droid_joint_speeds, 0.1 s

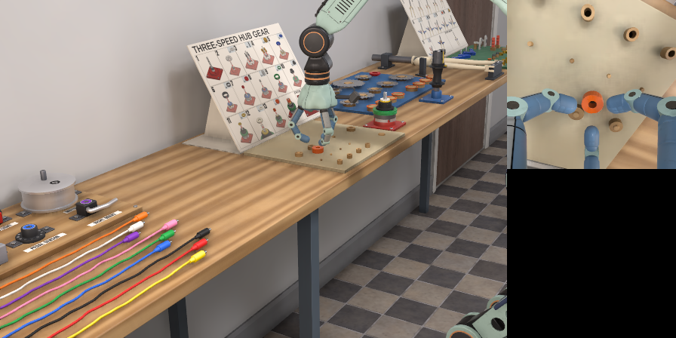R joints -25 36 96 -6 40 -63, 457 229 34, 0 0 -100, -4 100 0, 38, tips 0 -27 132, 23 14 133, -23 14 133. Torso joints 244. Base. Camera -612 1503 551, 67 -66 -33, -71 -70 -4

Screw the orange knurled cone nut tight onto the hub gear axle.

[0.01, 0.16, -0.04, -0.01, -0.11, 0.01, 0.73, 0.000, 0.000, 0.000, 0.000, 0.000, 0.000, 0.000, 0.000, 0.000, 0.000, 0.000, 0.000, 0.00]
